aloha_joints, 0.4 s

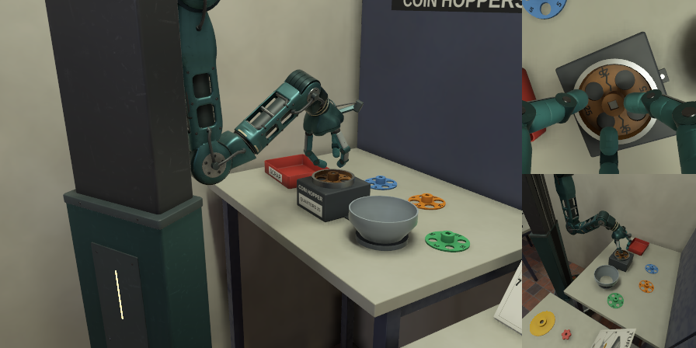R joints 30 -5 130 26 -75 143, 424 -135 133, 29 -12 -95, -95 -16 -27, 37, tips 0 -31 152, 22 13 151, -21 12 151. Torso joints 770. Base. Camera -691 -644 534, 79 51 -34, 54 -84 -3
[0.518, -0.080, 2.262, 0.458, -1.303, 2.501, 0.25, 0.000, -0.031, 0.152, 0.022, 0.013, 0.151, -0.021, 0.012, 0.151, 0.770, 0.000, 0.000, 0.000]

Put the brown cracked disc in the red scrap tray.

[0.516, -0.060, 2.185, 0.451, -1.310, 2.502, 0.27, 0.000, -0.028, 0.153, 0.023, 0.013, 0.152, -0.024, 0.013, 0.153, 0.770, 0.000, 0.000, 0.000]
